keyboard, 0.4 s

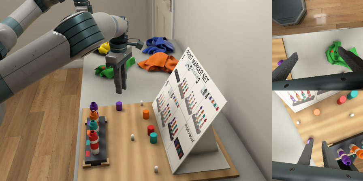R -83 604 1057, -1 100 0, -43 -1 -90, 27. L -255 502 1347, 0 100 0, -16 0 99, 128. Camera 746, -2 50 86, 100 4 0

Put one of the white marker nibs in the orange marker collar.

R> d50 f42 w40 q15
